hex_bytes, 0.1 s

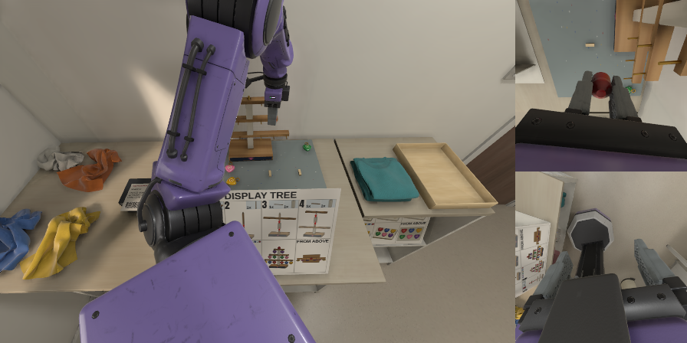R 378 319 -44, 0 100 0, 54 0 -84, 94. L 51 432 578, 0 100 0, 16 0 99, 28. Base. Head 57 52. Camera 710, 0 78 62, 100 0 0

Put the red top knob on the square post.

8008008008008008000008A08EB76780C7E5663FFF800800800800800
